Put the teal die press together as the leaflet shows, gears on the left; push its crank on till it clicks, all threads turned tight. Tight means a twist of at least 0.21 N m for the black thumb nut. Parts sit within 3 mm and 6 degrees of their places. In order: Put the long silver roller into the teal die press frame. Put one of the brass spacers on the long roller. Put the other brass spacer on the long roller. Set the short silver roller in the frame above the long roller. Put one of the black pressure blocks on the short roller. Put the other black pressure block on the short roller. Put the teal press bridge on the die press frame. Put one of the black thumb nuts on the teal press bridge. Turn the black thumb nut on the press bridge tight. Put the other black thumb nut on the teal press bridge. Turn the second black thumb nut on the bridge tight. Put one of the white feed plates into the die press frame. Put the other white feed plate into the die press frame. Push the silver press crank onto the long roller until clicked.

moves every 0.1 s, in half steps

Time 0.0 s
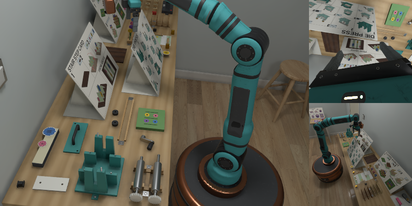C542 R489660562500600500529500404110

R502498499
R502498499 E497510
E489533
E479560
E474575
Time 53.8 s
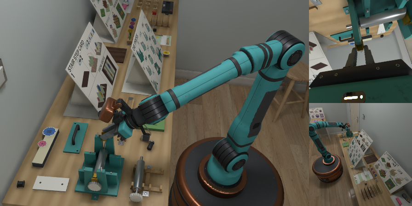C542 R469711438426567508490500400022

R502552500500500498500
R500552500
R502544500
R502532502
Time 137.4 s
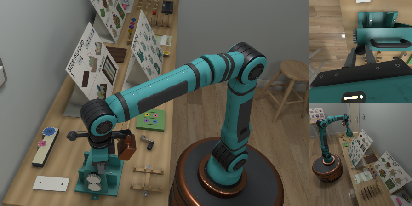C542 R472709400501600499496501600027

R502498502500636500500
R500498502502638500500
R501498502502638499500
R501498502502638499500
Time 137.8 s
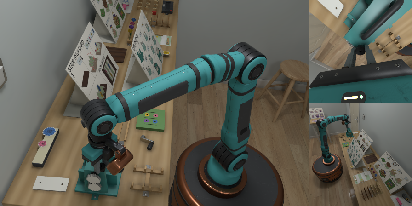C542 R472709400500600499569500572027

R501498501501640499500
R501498503501640498500
R501498503501640498500
R502498502500640500500
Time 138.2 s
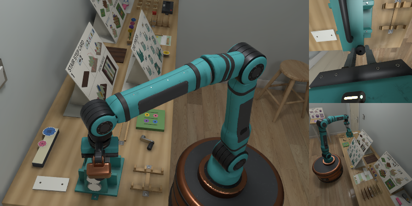C542 R472709400500600500600500498027

R502498502500640500500
R500498502500638498500
R501498502499638498500
R501498502500638500500
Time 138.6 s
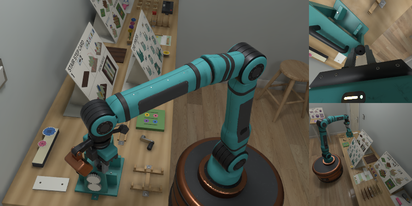C542 R472709400500600500574500433027

R501498501500640500500
R501498503501640498500
R501498503501640498500
R502498502500640498500
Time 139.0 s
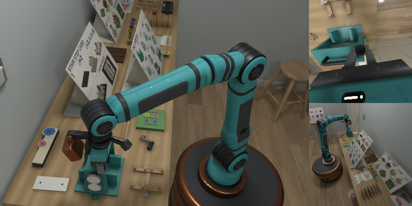C542 R472709400500600500491500400027

R500498502500640500500
R501498502500640500500
R501498502500638500500
R501498502502638499500
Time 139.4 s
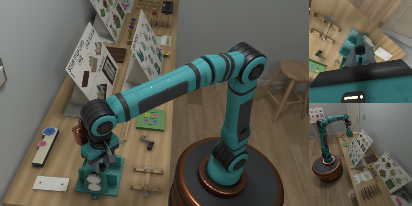C542 R472709400500600499421500439027

R500498503501638498500
R501498503501640498500
R501498502500640498500
R502498502500640498500
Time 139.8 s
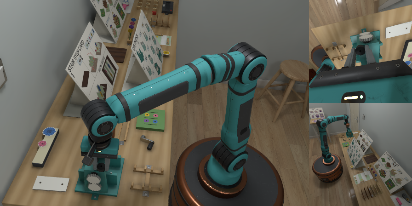C542 R472709400500600500401500517027

R500498502500632498500
R501498502499594498500
R501498502499550498500
hold
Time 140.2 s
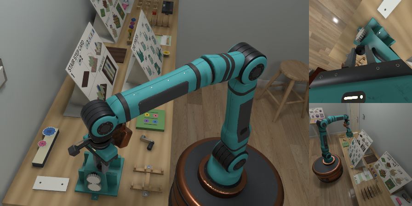C542 R472709400500600500429500570027

hold
hold
hold
R501498501499500499510
R501498501499500499509
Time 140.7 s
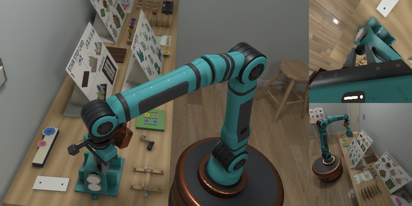C542 R472709400500600500430500571035

hold
hold
R503496503500474500500
R501498501500432500500
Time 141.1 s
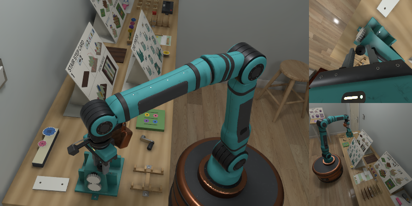C542 R472709400500600500428501569036

R501498501500390500500
R501498502500368500500
R501498502498362501500
R502496501498362501500
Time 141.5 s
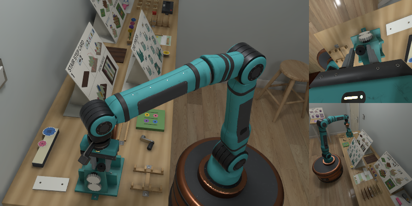C542 R472709400501600500400501507036

R502498502498362502500
R502496502500360502500
R501498503499360502500
R501496503499360502500
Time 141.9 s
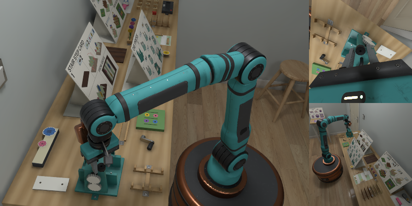C542 R472709400501600500427500432036

R501498501499360501500
R501498502498362501500
R503498501498362501500
R502498502500362500500
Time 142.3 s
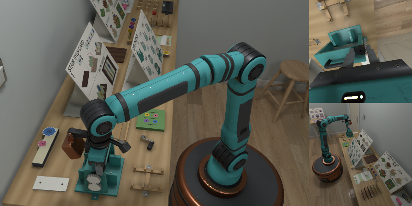C542 R472709400501600500500500400036

R502496502500360502500
R502496502500360502500
R501496503497360501500
R500498503498360499500
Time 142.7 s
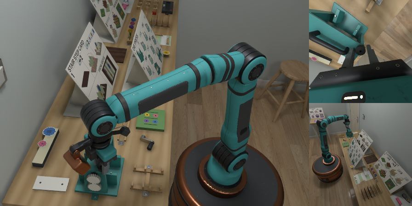C542 R472709400500600500573500432036

R501498501500362500500
R501498502500362500500
R503498501498362501500
R502498502498360500500
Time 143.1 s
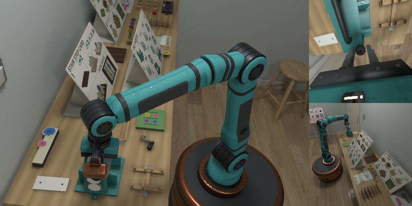C542 R472709400500600500600500507036

R502498502498360500500
R501496502500360500500
R501496503500360500500
R502496501500362500500
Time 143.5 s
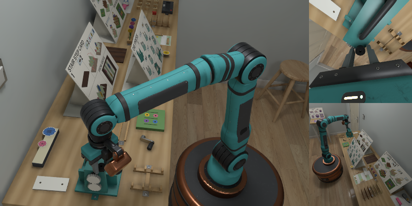C542 R472709400500600500562500578036

R501498502500362500500
R501498502498362501500
R501498502500384500500
R502498502500428500500
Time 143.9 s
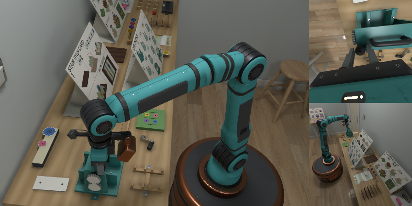C542 R472709401501600499488501599036

R502498500
hold
hold
hold
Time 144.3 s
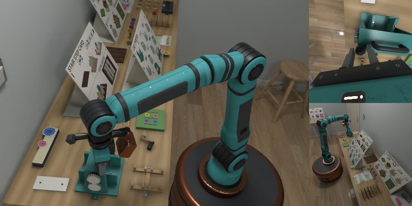C542 R472709400501600500474500597036

R501496502499500502464
hold
hold
hold
R501496502500524500500
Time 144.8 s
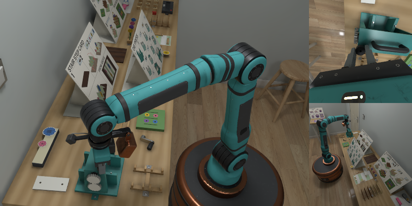C542 R472709400500600500475500597027

R501496502500566500500
R501498502500604500500
R502498502500624500500
R502498502500630500500
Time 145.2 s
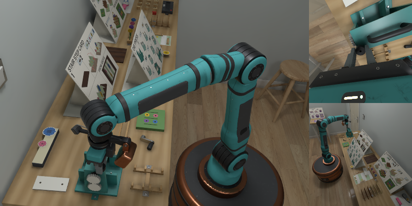C542 R472709400500600500532500595027

R500498502500630500500
R501498502500632500500
R501496502500632500500
R501496501501632499500
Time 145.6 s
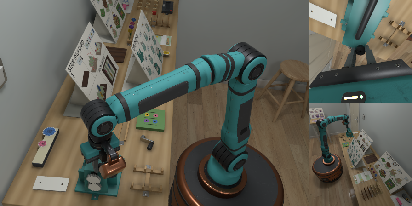C542 R472709400500600500589500545027

R501496503501632498500
R501498503501632498500
R502498502500632498500
R502498502500632498500
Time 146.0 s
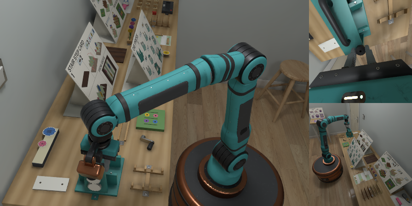C542 R472709400500600500595500469027

R500498502500632498500
R501498502499632498500
R501498502499632498500
R501498501500632500500
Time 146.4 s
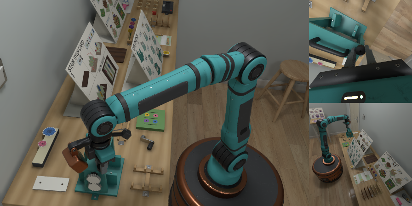C542 R472709400500600500546500411027

R501498503500632500500
R501498503500632500500
R502498502500632500500
R502498502500632498500
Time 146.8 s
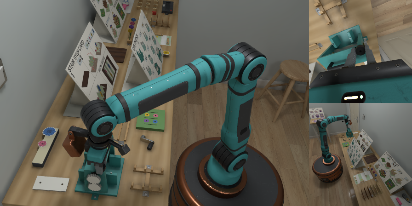C542 R472709400500600500470500404027

R500498502500632498500
R501498502499632498500
R501498502500632500500
R500498503500632500500
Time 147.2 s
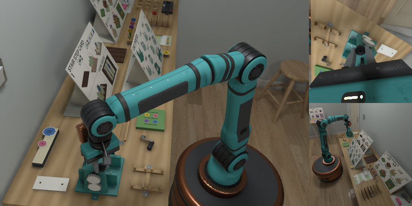C542 R472709400500600499412500453027

R501498503501632498500
R501498503501610498500
R502498502500568498500
hold
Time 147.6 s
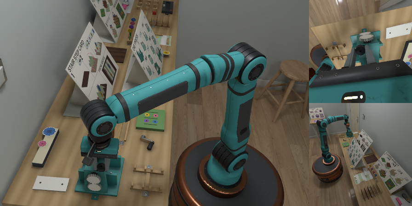C542 R472709400500600500400501506027

R502496502500510500500
hold
hold
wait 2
R500496502500504500510
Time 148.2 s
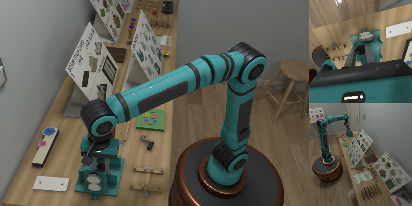C542 R472709400501600500400501508027

R500496502500504500509
hold
hold
hold
hold
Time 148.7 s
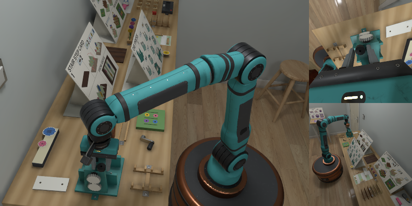C542 R472709400501600500400501510036

R502474502
R503452508498500502500
R501438536497498510500
R499442570494496521500
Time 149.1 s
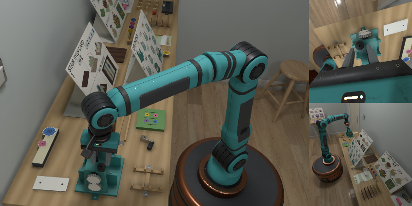C542 R472704402499600499400499509036

R498452603491496531500
R496464621489496537500
R497474631491496537500
R499482635493496533503
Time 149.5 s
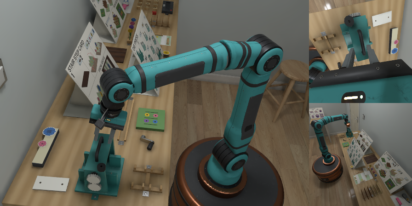C542 R471697423478597492403479507038

R498490635496496528500
R500498634500496522500
R501506636505496516500
R504514636507498510500
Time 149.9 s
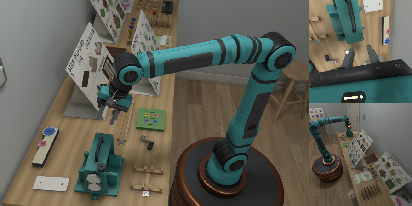C542 R471697446467594491406467505039

R507524636510498503500
R508532634510498498500
R507538632510496492500
R510544630510496486500
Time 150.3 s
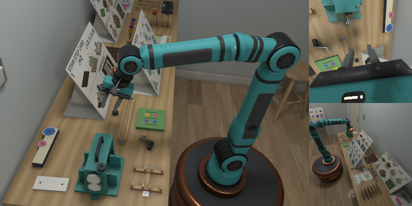C542 R472702468469595495405469501039

R511552628508496478500
R513558626508496472500
R514562624506496468500
R515566620506496466500
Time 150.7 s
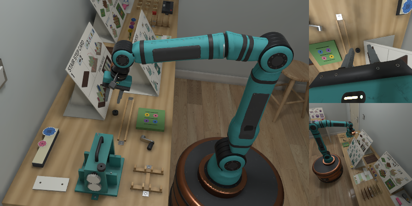C542 R473712489484599497401484498039

R514572608507496468500
R512578592505496472500
R508574560505498480500
R505564532
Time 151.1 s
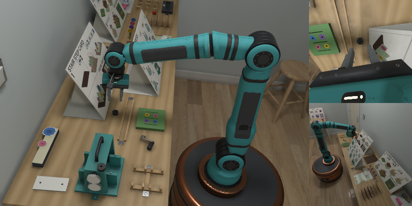C542 R475725503498600499400498496039

R504540510
hold
hold
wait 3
R504498498
